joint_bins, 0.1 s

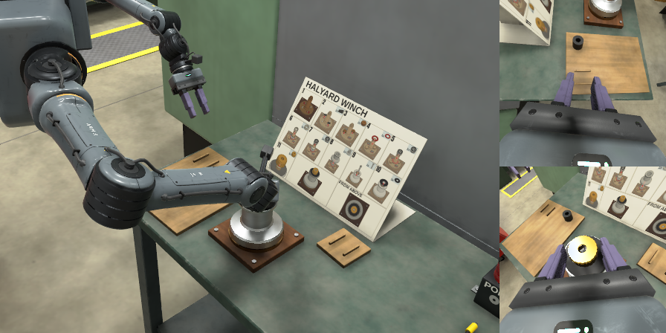R joints 85 79 -108 109 -26 26 -125, 468 -270 171, 27 76 -59, 95 -33 1, 64. L joints 60 69 -80 127 -38 -2 -116, 404 137 157, 22 -68 -70, -95 -31 0, 34. Torso joints 488. Base. Camera 121 -1312 1050, 24 77 -60, 96 -27 3

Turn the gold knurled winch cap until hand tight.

140 124 121 130 118 120 132 173 128 128 128 128 128 128 128 93 128 128 128 128
